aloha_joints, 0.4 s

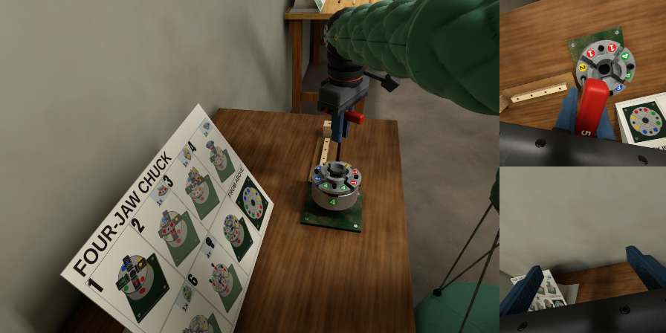R joints 56 76 2 131 -102 82 58, 551 -456 1308, 94 16 -30, 4 -93 -37, 110. L joints 127 21 -106 116 121 -74 43, 561 -89 1001, 0 0 -100, 68 73 0, 15. Torso joints 479. Camera 711 543 1416, 6 -79 -61, -100 -2 -8
[2.214, 0.358, -1.858, 2.033, 2.104, -1.287, 0.758, 0.13, 0.984, 1.333, 0.044, 2.278, -1.782, 1.432, 1.005, 1.00, 0.479]

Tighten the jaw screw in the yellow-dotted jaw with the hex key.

[2.374, 0.299, -2.024, 2.035, 2.226, -1.146, 1.639, 0.00, 0.984, 1.333, 0.044, 2.279, -1.782, 1.432, 1.005, 1.00, 0.479]
